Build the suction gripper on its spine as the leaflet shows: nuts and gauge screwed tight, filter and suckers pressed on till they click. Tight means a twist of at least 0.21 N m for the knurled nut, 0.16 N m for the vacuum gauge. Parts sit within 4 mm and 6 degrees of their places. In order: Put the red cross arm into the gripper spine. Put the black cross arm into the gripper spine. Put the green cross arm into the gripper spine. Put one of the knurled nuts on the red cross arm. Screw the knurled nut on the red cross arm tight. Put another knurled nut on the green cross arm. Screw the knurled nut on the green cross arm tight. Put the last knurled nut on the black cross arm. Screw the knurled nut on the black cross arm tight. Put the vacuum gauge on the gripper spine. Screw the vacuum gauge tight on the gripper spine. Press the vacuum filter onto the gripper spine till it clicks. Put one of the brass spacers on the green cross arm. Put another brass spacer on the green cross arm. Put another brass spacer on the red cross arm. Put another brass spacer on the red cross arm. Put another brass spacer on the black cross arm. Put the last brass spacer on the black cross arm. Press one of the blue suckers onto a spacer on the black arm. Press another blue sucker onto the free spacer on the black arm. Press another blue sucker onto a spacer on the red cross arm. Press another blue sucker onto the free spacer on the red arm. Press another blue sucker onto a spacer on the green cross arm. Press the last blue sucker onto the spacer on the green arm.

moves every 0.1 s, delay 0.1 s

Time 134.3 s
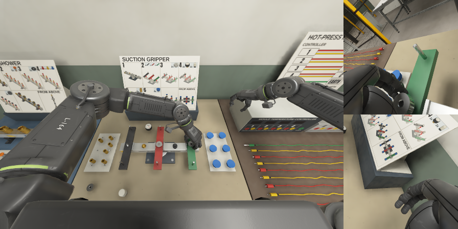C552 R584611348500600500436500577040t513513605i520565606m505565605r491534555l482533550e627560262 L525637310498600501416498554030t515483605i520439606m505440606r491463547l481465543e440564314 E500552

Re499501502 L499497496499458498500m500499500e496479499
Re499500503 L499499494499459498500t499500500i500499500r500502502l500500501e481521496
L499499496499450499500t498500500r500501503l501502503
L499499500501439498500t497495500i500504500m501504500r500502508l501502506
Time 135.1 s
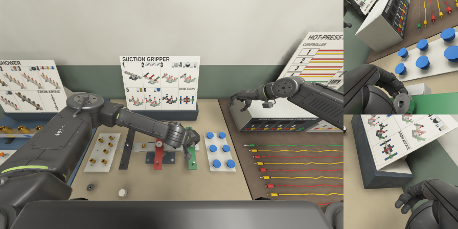C552 R584610348500600500436500577040t513513605i520565606m505565605r491534555l482533550e627560262 L526636310499600499422499438027t512480605i520441605m506440606r491466555l482467549e435576311 E500552

L499500499501521500500t502486496i499505499m499507498r500500497l501500498e492485503
L499500499500548501500t502484496i500506499m499506498
L499500498500563501500t502484496i500507499m500507498r500500498l501500498
L499499498499565500500r500500498l500500498e511431513
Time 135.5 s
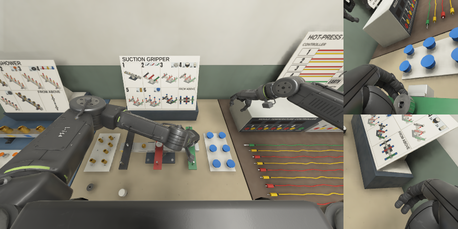C552 R584610348500600500436500577040t513513605i520565606m505565605r492534555l482533550e627560262 L526636310499600500418500443024t512478604i519441605m505442604r491466553l482467548e434575311 E500552

Re500499501 L499498499499556499500i499508498r500500498e524433511
L500498502500546499500t502487496i499507498r500500498l500500498e518464506
L500498502501540499500t503488497i499506498m500507498r500500498e504506500
Re499503502 L500498501500546499500t502489497i499505499r500500498l500499498
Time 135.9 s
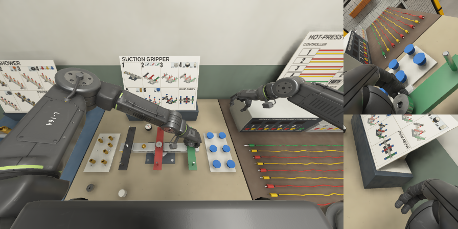C552 R584611347500600499436500577040t513513605i520565606m505565605r491534555l482533550e627559261 L525636309498600500400498508023t512478604i520443605m505442605r492466551l482467546e438555314 E500552

L499499499499556499500t499489497m500505499r500499498
L499499499498565499500t498489497
L499498498498566499500t498491498i499505499m500504499e539523499
L499498498499534499500t499497499i500502499m500502499
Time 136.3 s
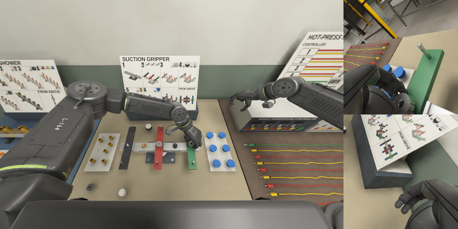C552 R584610348500600500436500577040t513513605i520565606m505565605r491534555l482533550e627560262 L526636310499600501421498562023t514478604i520442605m505442605r492465548l482466544e441567314 E500552

L499498498499491500500t501501500i500500499m500500499r500501501e496492501
L499499498500455500500t500501500i500499500m500499500
L498499499501438500500t500501500i500498500m500498500e473465502
L498499499500440499500t501501500i500497500m500497500e489450504
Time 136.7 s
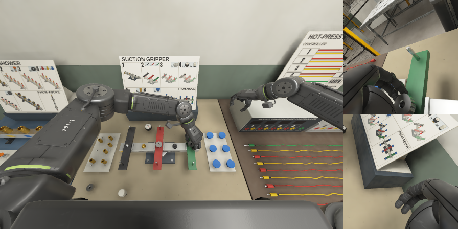C552 R583611347500600500436500577040t513513605i520565606m505565605r491534555l482533550e626560262 L525636310499600501428499570026t514480604i521441605m505442604r492466549l482466544e442567314 E500552

L499498498500449499500e502451503
Re499499503 L499498497499458498500t500501500m500499500e497478500
L500498495499459499500t499502500r500500502l500501502e480524496
L499500496499451499500r500501502l500501503e472554492
